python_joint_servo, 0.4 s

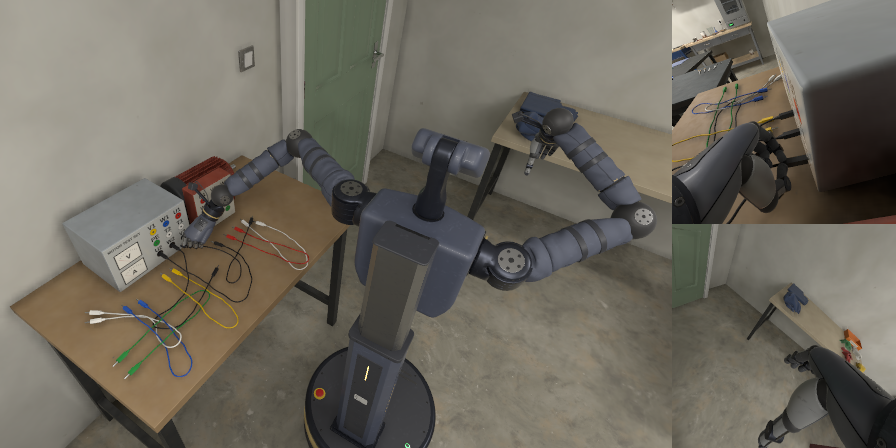R joints 118 47 -78 107 -94 96 -121, 506 -187 396, 0 0 -100, 100 0 0, 96, tips 15 -12 123, 21 106 124, 4 106 125, -13 107 122, -28 104 102. L joints 94 56 112 96 -100 -24 48, -105 733 36, -1 35 -94, 100 7 1, 0, tips 15 -40 106, 19 -54 108, 6 -45 62, -10 -43 56, -22 -42 51. Torso joints 663. Base. Camera -773 -149 1107, 66 32 -68, 49 -87 7
right.servo_j([2.059, 0.823, -1.369, 1.860, -1.649, 1.683, -2.120])
right.gripper.move(0.096)
right.move_thumb(0.015, -0.012, 0.123)
right.move_index(0.021, 0.106, 0.124)
right.move_middle(0.004, 0.106, 0.125)
right.move_ring(-0.013, 0.107, 0.122)
right.move_little(-0.028, 0.104, 0.102)
left.servo_j([1.641, 0.978, 1.957, 1.678, -1.754, -0.423, 0.832])
left.gripper.move(0.000)
left.move_thumb(0.015, -0.040, 0.106)
left.move_index(0.019, -0.054, 0.108)
left.move_middle(0.006, -0.045, 0.062)
left.move_ring(-0.010, -0.043, 0.056)
left.move_little(-0.022, -0.042, 0.051)
torso.move(0.663)
base.move(0.000, 0.000, 0.000)

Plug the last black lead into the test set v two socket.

right.servo_j([2.061, 0.819, -1.369, 1.862, -1.648, 1.685, -2.115])
left.servo_j([1.628, 0.989, 1.962, 1.655, -1.761, -0.420, 0.842])
left.move_thumb(0.022, -0.066, 0.084)
left.move_index(0.026, -0.028, 0.086)
left.move_little(-0.021, -0.041, 0.052)
base.move(0.000, 0.000, 0.001)
